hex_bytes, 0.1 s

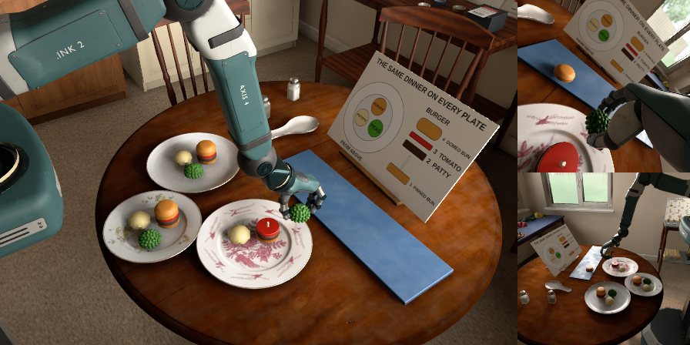R 95 740 721, 1 100 0, 91 -1 42, 47, tips 15 15 124, 25 77 125, 7 77 125. Base. Camera 817, 0 65 76, 100 0 0

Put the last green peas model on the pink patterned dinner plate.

7997057E58037FE835A96800800800800800800800800800800800800
